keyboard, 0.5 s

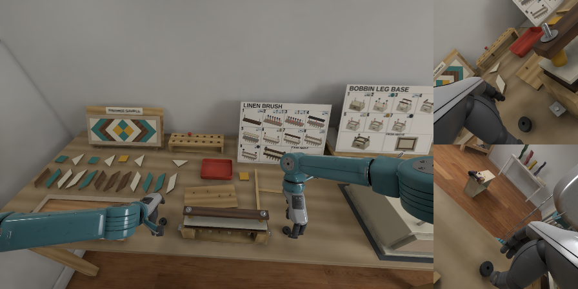R 254 598 251, 0 100 0, -5 0 -100, 37, tips 15 21 124, 21 73 125, 4 73 125. L -207 597 281, 0 100 0, -4 0 -100, 67, tips 15 10 124, 15 -100 126, 6 -43 75. Base. Camera 1425, 0 67 74, 100 0 0

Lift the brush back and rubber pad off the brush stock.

R> a11 r89 z35 thumb 0 -15 0 index 0 14 0 middle 0 16 0 L> d9 r32 s2 l6 x19 thumb 0 -9 1 index 0 7 0 middle 0 0 -1
